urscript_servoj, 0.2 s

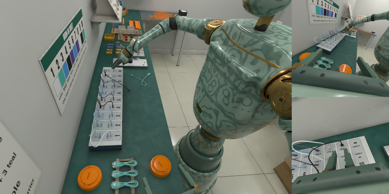R joints 77 72 -100 89 55 -29 58, 563 -474 134, 69 -2 -72, -4 -100 -1, 23. L joints 3 52 4 94 157 -92 123, 408 312 228, 22 -95 -20, -97 -23 -1, 110. Torso joints 382. Base. Camera 532 495 717, -17 -73 -66, -99 15 9
servoj([1.3367, 1.2502, -1.7409, 1.5600, 0.9611, -0.5126, 1.0095]) # right
rq_move(201) # right
servoj([0.0480, 0.9096, 0.0720, 1.6355, 2.7399, -1.6139, 2.1492]) # left
rq_move(0) # left
set_torso([0.382])
set_base([0.000, 0.000, 0.0000])

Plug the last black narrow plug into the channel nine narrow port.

servoj([1.4506, 1.3044, -1.8021, 1.6802, 1.4091, -0.6987, 0.7625]) # right
servoj([0.0501, 0.9095, 0.0702, 1.6346, 2.7382, -1.6134, 2.1498]) # left
set_base([0.000, 0.000, 0.0001])
